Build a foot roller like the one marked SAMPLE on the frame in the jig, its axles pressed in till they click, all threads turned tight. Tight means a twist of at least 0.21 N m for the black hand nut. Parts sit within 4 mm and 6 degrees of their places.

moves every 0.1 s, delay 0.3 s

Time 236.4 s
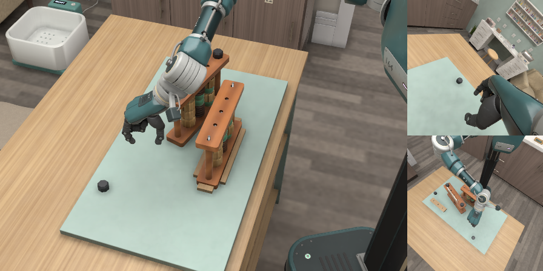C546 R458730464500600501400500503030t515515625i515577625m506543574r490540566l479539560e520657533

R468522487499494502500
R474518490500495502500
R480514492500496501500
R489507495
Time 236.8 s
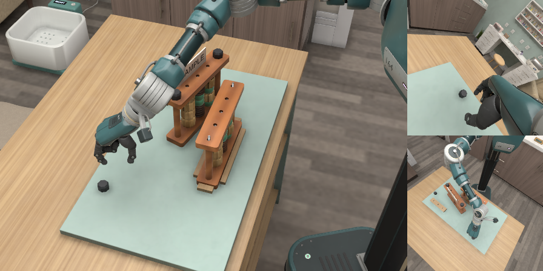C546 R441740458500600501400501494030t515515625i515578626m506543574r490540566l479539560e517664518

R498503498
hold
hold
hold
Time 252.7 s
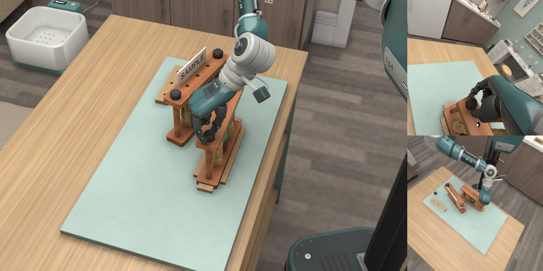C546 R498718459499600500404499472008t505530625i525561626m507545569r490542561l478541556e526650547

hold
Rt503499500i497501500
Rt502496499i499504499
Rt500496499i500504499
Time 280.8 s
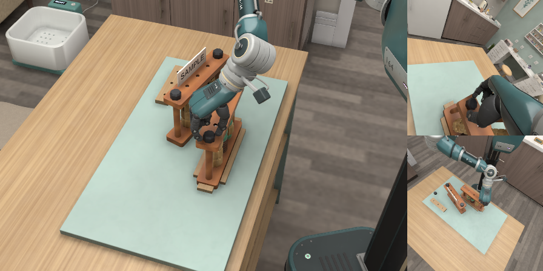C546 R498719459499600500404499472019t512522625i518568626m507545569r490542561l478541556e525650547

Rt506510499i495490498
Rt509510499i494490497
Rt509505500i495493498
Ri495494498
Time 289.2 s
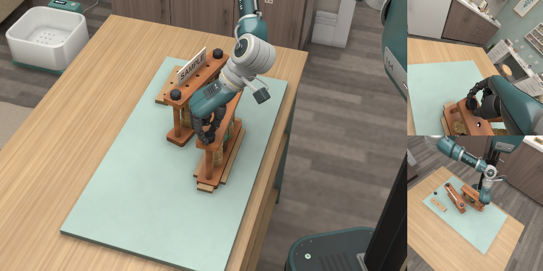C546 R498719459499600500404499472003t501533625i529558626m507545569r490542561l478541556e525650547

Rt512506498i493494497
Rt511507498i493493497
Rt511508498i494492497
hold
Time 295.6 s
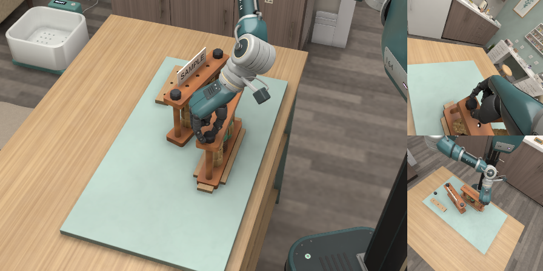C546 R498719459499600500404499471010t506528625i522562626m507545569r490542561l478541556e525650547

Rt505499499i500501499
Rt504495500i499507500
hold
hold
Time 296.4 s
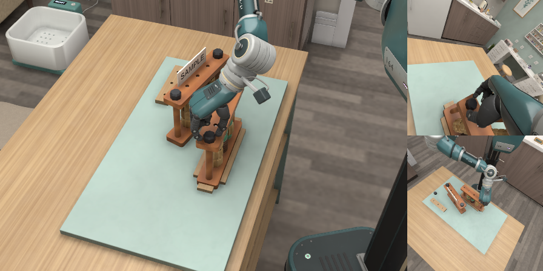C546 R498719459499600500404499472019t515522624i515569626m507545569r490542561l478541556e525650547

Ri500502500m500499504r500500502l501498503
Rr500500502
R501500499t500501500m499499503r500500502l501499502
R501501499l500500501
R501502499m500500501r500499501
R502502499r500499501
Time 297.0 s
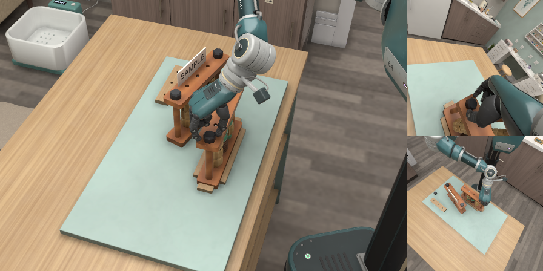C546 R498719459499600500404499472019t515523624i515570626m507543573r490542564l479539559e525650547

R502502499
R501499499r500499501
hold
Ri500499500
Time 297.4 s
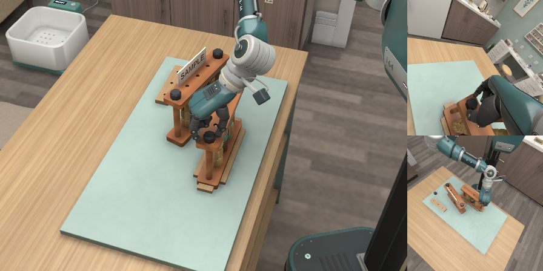C546 R498719459499600500404499472019t515523624i515571626m506543574r490541565l479539559e525651547

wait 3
R502495500
R502489500
R501486499
R501487499
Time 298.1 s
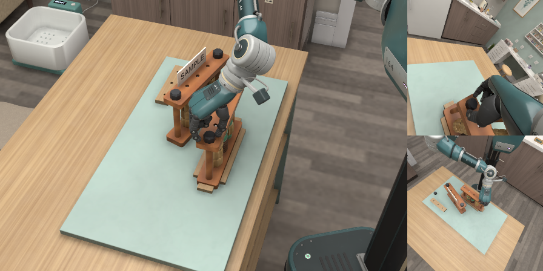C546 R498719459499600500404499472019t515523625i515570626m507543574r490540566l479539559e525651547

R501492499
hold
hold
hold
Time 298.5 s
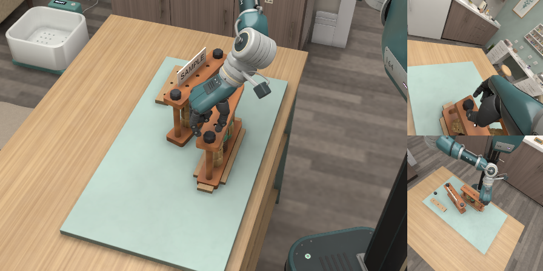C546 R498715459499600500404499472018t515523624i515570626m507543574r490540566l479539559e526648547

Rt500499500i500502500m500500501
Rt500492501i500510501m499500510
Rt500483502i502520502m498514534
Rt500472500i505523501m498542547
Rt501477499i506519499m500554538
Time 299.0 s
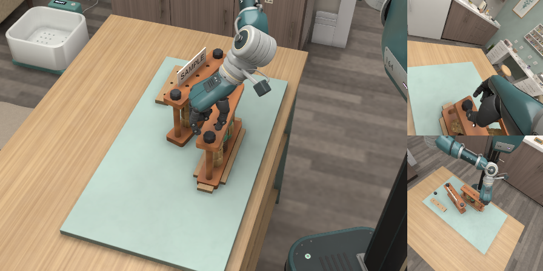C546 R498714459499600500404499472019t515523625i515572626m507543575r490540566l479539559e526648547

Rt501484497i506515497m502542516
Rt500491498m502520502
Ri502506498m501513499
Ri501502499
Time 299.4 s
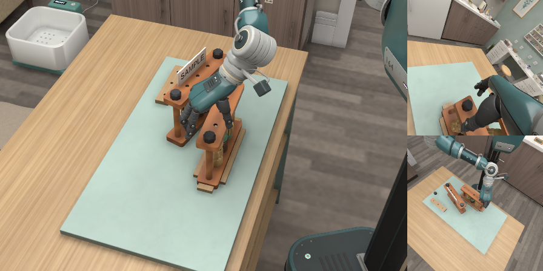C546 R498714459499600500404499472083t515495625i520598627m505588626r490540566l479539559e526648547

hold
hold
hold
hold
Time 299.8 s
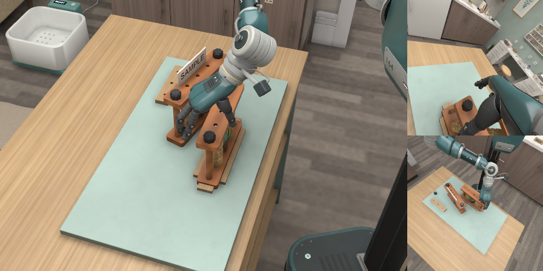C546 R498714459499600500404499472096t515488623i523603625m506606625r490540566l479539559e526648547

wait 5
R502501499t500507501i501500500m500497500
R502502499500499500500t500513501i501495500m500491500
R502503499501498500500t500515501i500491500m500488500
R501503499501498501500t500513500i500494499m500488500
R501504499500498501500t500513500m500488500
R501504499500498500500t500514500i500495499m500488500
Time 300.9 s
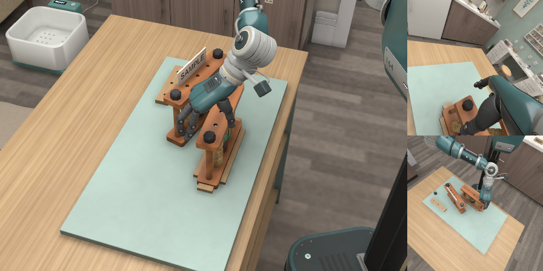C546 R498714459499600500404499471090t515495624i524598627m506603625r490540566l479539559e526648547

R502504500500498500500t500513500i500491499m500488500
R502503499500498500500t500504500i500490500m500488500
R502503499500498500500t500502500i500489500m500493500
R501503499500498500500t500502500i500490500m500495500
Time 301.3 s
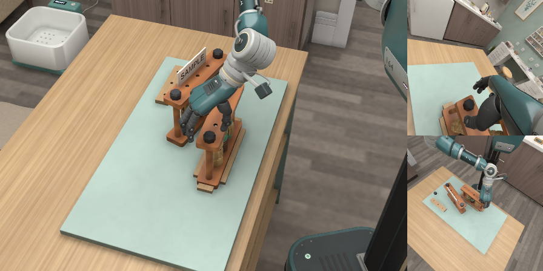C546 R498716459499600501405499468061t515512624i524591626m506586625r490540566l479539559e526649548

R501504499500498500500i500495500m500497500
R501503500500498500500t500499500i500499500m500499500
Rt500504499i500498499m500497499r500500499l500500499
R502500499t500501500i500498500m500499500r500500501l501500500
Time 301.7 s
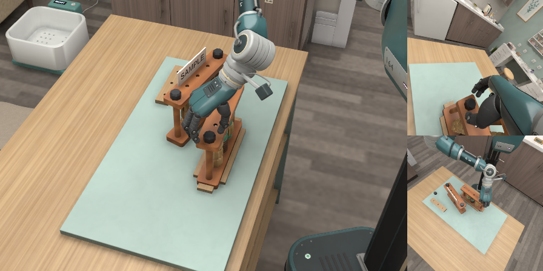C546 R498718459499600501406499466042t515518624i524577626m506575625r490540566l479539559e526650548

Rt500503500i500498500m500499500r499500500
Rt500506499i500497500m500497500r500500498l500500498
Rt500502500i500498500m500498500r500500501l500500501
Rt500503500i500495500m500496500r500500501l500500501
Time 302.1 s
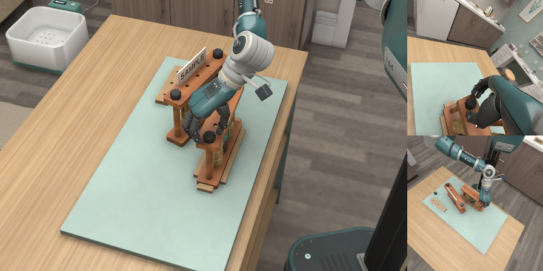C546 R498719459499600501407499464036t515521624i523573625m506572625r490540565l479539559e526650549

Rt500502500m500496500
Rt500503500i500495500m500496500
Rt500503500i500495500m500496500
Rt500498500i500495500m500496500
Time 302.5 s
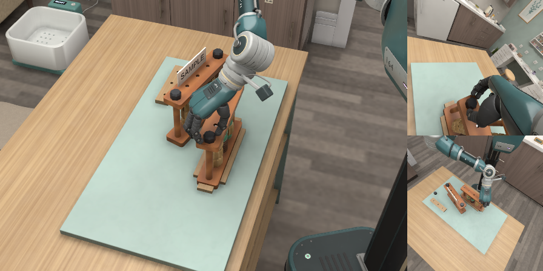C546 R498719459499600501407499464031t515524624i523570625m506570625r490540566l479539560e526651548

Ri500495500m500496500
Ri500500499m500496500
Ri500501500m500495500
Rt500501500i500498500m500500499
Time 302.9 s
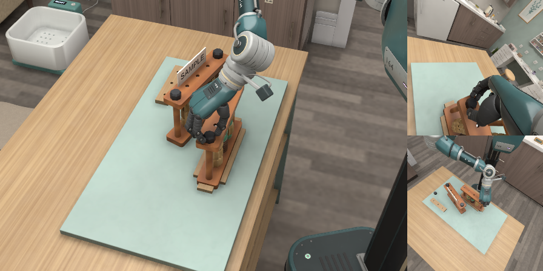C546 R498719459499600501407499464024t515525624i524564626m506564625r490540566l479539560e526651548

Rt501513498i499492499m500495498r500500498l500500498
Rt501520495i499489497m500492496r500500497l501500497
Rt501516496m500492497r500500497
Rt501518495i498489496m499491496r500500497l501501497
Rt502521493i498488495m499490495r500500497
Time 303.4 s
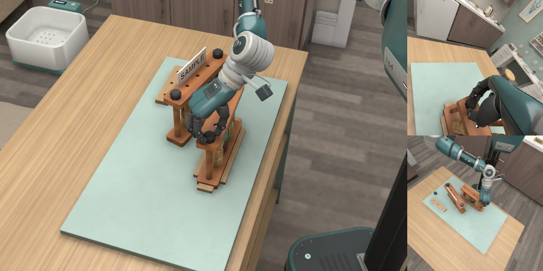C546 R498719459499600501407499464021t516526624i524563626m506562625r490540565l479539559e526651548

R501499499500504500500t502523492i497487495m499489495r500500497l500500498
R501499499500508500500t502524492r500500497l500500498
R501499499500510501500l500500498
R501499499501511501500t503524492i498486495m500489495r500501497l500501498e495498492
R501499500501511500500t505528490i498485495m500487494l500501498
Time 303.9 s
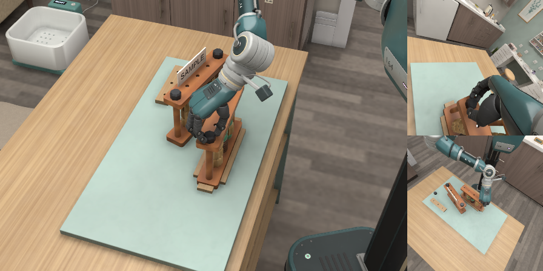C546 R498719459499600501406500466019t515527624i524562625m506561624r490540561l479540555e526651548

R501499500500511500500t506530488i498484494m500485493r500501498
R502499500500510500500r500501499l500501499
R502499499500510500500t508530488r500501499l500501499
R502499499500509500500i496485494r500501499
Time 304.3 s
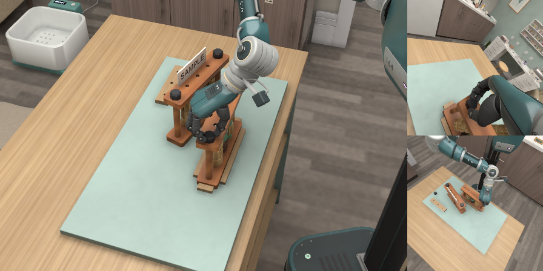C546 R498719459499600501402499480019t512527624i524561625m506561625r490541558l478541552e524651544

R502499499500507500500
R501499499501504500500t510530488r499501499
R501499499501503500500
R501499499500502500500
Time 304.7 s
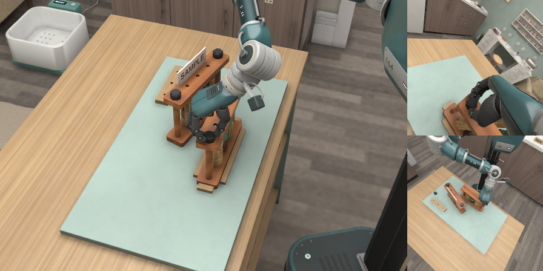C546 R498719459499600501400499494018t511528623i525561625m508562625r490542556l478542551e523652541

R502499499500502500500t511530488m498484492r500501500
R502499499500502500500
R501499499500503500500
R501499499500504500500t512530488
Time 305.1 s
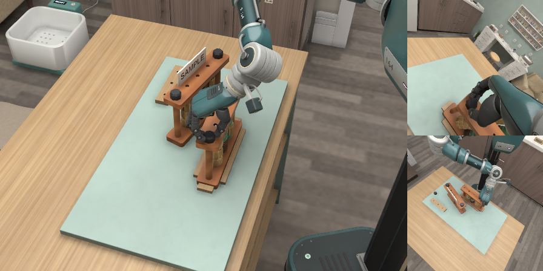C546 R498719459499600501400499498018t511528623i524561625m508562625r490542556l478542551e522652540

R501499499500505500500
R501499499500504499500
R502499499500503499500
R502499499500503500500
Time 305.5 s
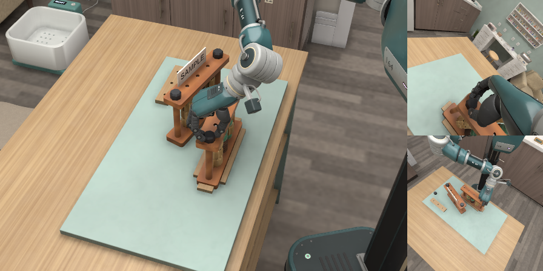C546 R498719459498600501400498502019t513528624i524561625m508562625r490543556l478542551e522652539

R502499499500503500500
hold
R501499499500502500500
R501499499500503500500
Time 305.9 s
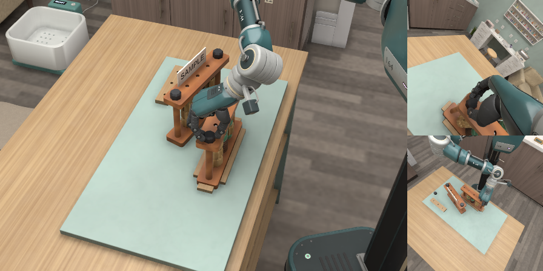C546 R498719459499600501400499506019t514527624i524561625m508562625r490543556l478542551e521653538

Rt511531487
R502499499501503500500
hold
R501499499500503500500
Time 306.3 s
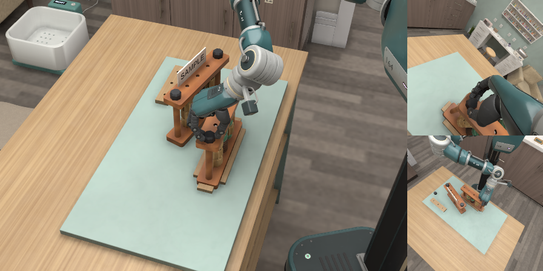C546 R498719459499600501400499509019t514527624i524561625m508562625r490543556l478542551e521653538

Re499497500
R502499499500502499500
R502499499500503499500
R501499499500503500500
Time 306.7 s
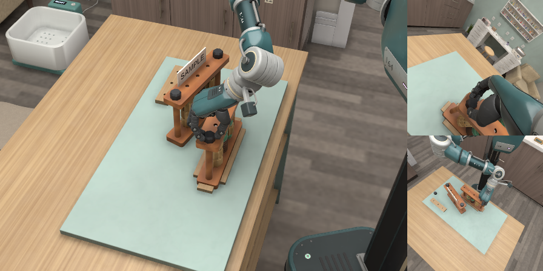C546 R498719459498600501401498511019t515527624i524561625m508562625r490543556l478542551e521653537

R501499499500503500500
hold
R502499499500502500500
R502499499500503500500
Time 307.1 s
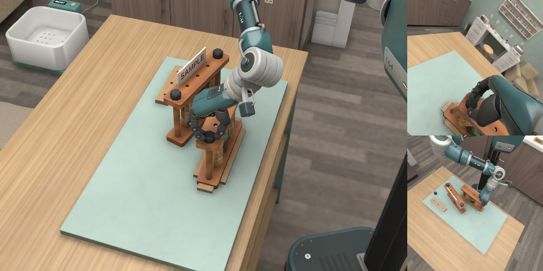C546 R498719459499600501401499514019t515527624i524561625m508562625r490543556l478542551e521652536

hold
R501499499500503500500
hold
R501499499500503499500t512531487m497483491
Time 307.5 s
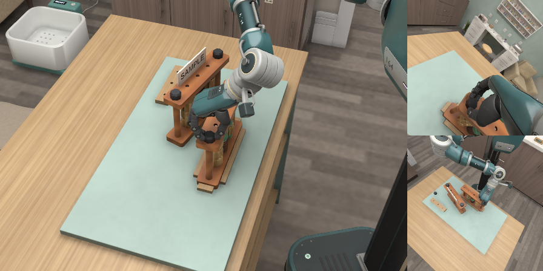C546 R498719459499600501401498516019t515527624i524561625m508562625r490543556l478542551e520653535

hold
R501499499500502500500m499484492
Rm501487494
hold
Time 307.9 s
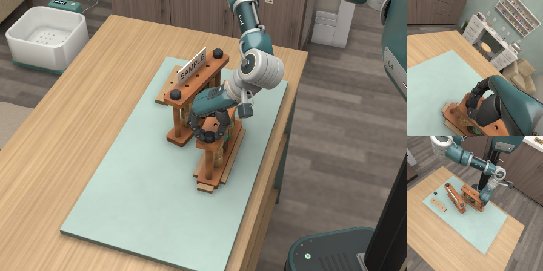C546 R498719459499600501402499519018t515527624i524561625m507562625r490543556l478542551e520653535

hold
hold
hold
Rt505516495i498492497m500493497
Rt499500500i500499500m500499500
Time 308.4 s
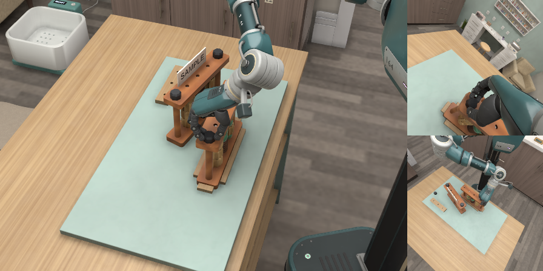C546 R498719459499600501402499520018t516527624i524561625m505561624r490543556l478542551e520653534

Rt500499500i500501500m500501500
R502497499t501499500i500502500m500501500
R502490499t502499500i500502500m500502500
R502482499t501498500i500503500m500502500
R501481500t500493500i500509500m500509500r500498503l501498502
R501485500501499500500t499495500i499509500m501509500r500497504l500499503
R501492499t499497500r500498507l501498506
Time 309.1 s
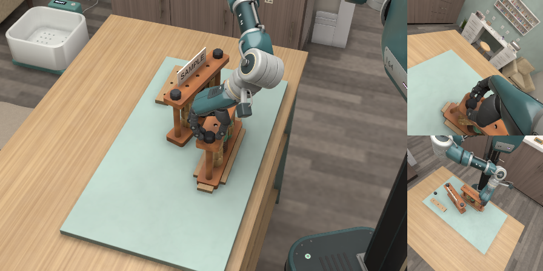C546 R498717459499600501402499521023t516525624i525564625m504563625r490543556l478542551e520652534

Rm501503500l500500504
Rr500500504l500500502
Rr500500502l500500502
Rr500500502
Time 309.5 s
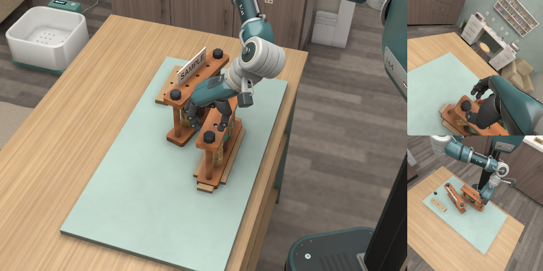C546 R498711459499600501402499520037t516520624i524573625m505572625r490540560l478540554e520650535

Rt499497501i499505501m500496498
Rt499488502i497516502m499483488
Rt499477501i494525500m500472468l501500501
Rt500474498i494522498m501477459
Rt501481497i495516497m501489465r500500501
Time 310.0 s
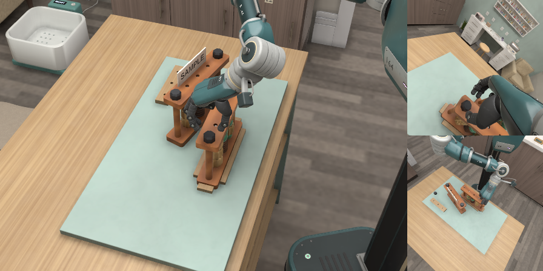C546 R498711459499600501402499520039t515519624i524574626m506572624r490540565l478540558e520650535

Rm501497485l500499501
Ri498504499m500499494
Rm500500497
R501499501t500507501i500498501m500501497
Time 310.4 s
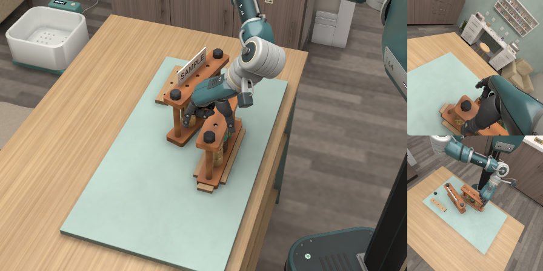C546 R498711459499600501402499520065t515492624i517602625m506544582r490540566l479540559e520650535

R501498512500495500500t500513501i500493501e508495520
R501496524500489500500t500515501i500488501e515494536
R501494535500484500500t500512500i500488500e525495550
R500494539499482500500t500512500i500487500e533496556
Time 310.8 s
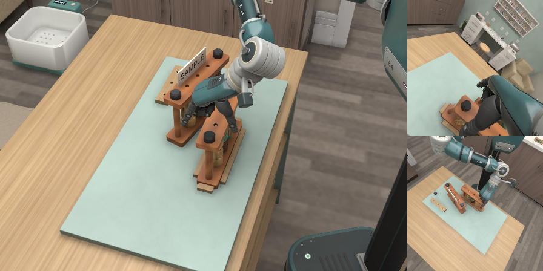C546 R498711459499600501402499520069t515490624i515605624m506543575r490540566l479539560e520650535

R500496540500481500500t500507500i500487500
R499493539500481500500t500508500i500494500
R500494539500481500500i500495500
R500494540500482500500i500496500r500500499
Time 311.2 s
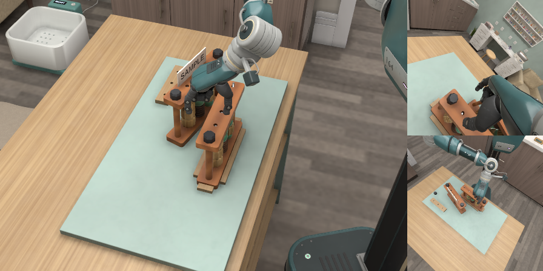C546 R498710472499600501400499500044t516507624i515589625m506544574r490540566l479539560e530647553

R500494540500482500500t500511499i501486499m500500497r500500497l500501498
R499494540500481500500t500499500i500499500m500500499r500500499l500501500
R500495540500481500500t500498500i500502500m500500501r500500501
R500494540500481500500l501500501
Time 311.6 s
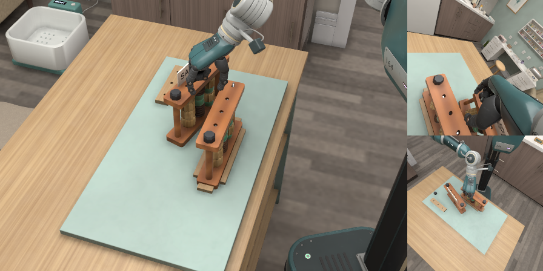C546 R498707489499600501404500473032t515515624i515580625m506544574r490540566l479539560e548648573

R500494540500481500500m500500501
R499494540500481500500
R499495540500481500500
R500496540500481501500
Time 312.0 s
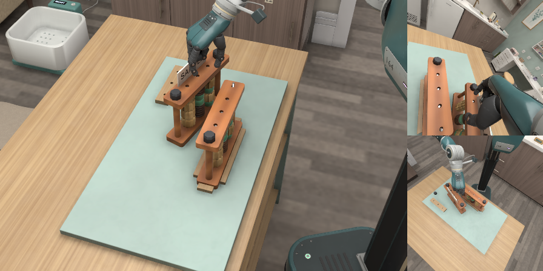C546 R497705506500600501414500448030t515515624i516578625m506544574r490540566l479540560e567651585

R500497540500480501500
R500499540500480500500
R500501540500481500500
R500504540500481500500
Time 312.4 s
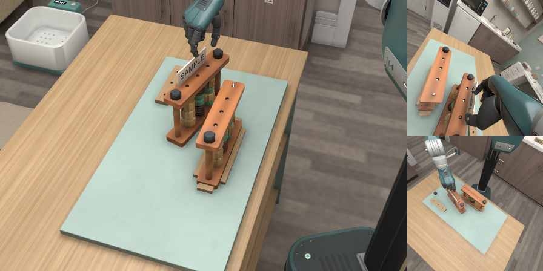C546 R497704523500600500431500427031t515515624i516578625m506544574r490540566l479539560e578653589

R500507539501481500500
R500510538501481500500
R500515536501481500500
R500519535501481500500
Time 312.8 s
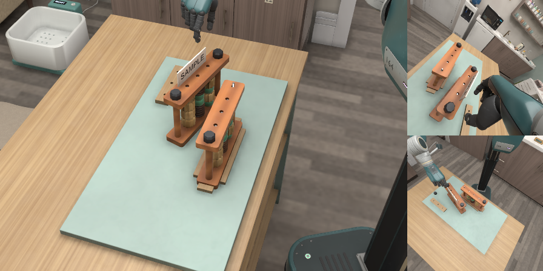C546 R496704540499600500453499412031t515515624i516578625m506544574r490540566l479539560e582653590

R500524531500480500500
R501528528500481500500
R501532523501481500500
R501534519501481501500
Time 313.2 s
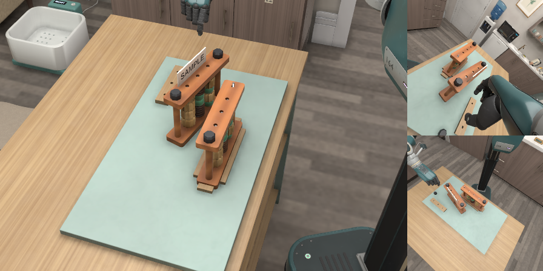C546 R496710556500600500479500402031t515515624i516578625m506544574r490540566l479539560e577653588

R501537515501481501500
R501538512501481500500
R501538508501481500500e464504482
R501538505500482500500e465506479
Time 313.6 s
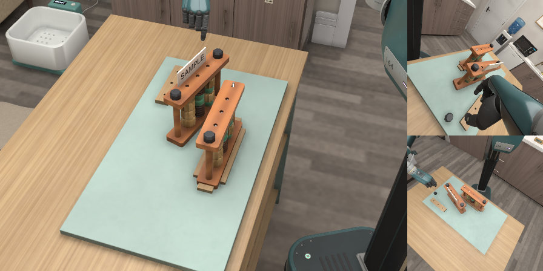C546 R495723566500600500506500400031t515515624i516578625m506544574r490540566l479539560e568654585

R500532503501484501500
R502528501501487500500
R502515500500492500500
hold
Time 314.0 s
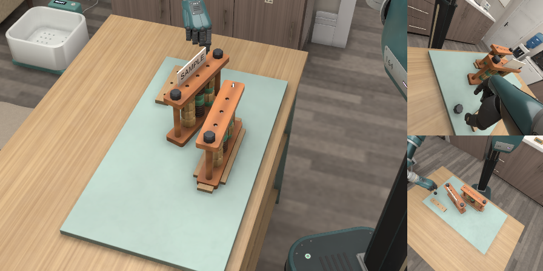C546 R495739571500600500533500405031t515515624i516578625m506544574r490540566l479539560e555657579

hold
hold
hold
hold
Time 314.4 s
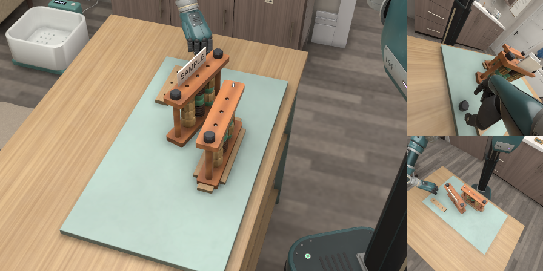C546 R495747571500600500544500410031t515515624i516578625m506544574r490540566l479539560e550661575

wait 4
R502508498501501501500t500505500i500496500
R502517498
R502521498t500505500i500496500
R502518499500501500500t500504500i500496500
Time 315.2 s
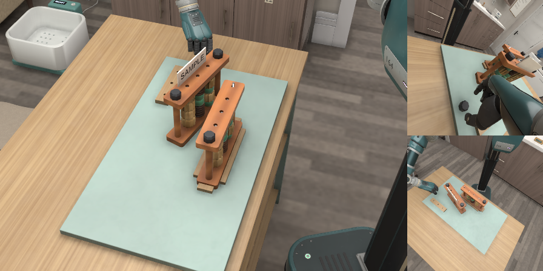C546 R495747571500600500544500410031t515515624i516578625m506544574r490540566l479539560e550661575

R502515499t499504500i499496500
R502511499t499504500i499496500
R502506499t500504500i500496500
Rt500504500i500496500
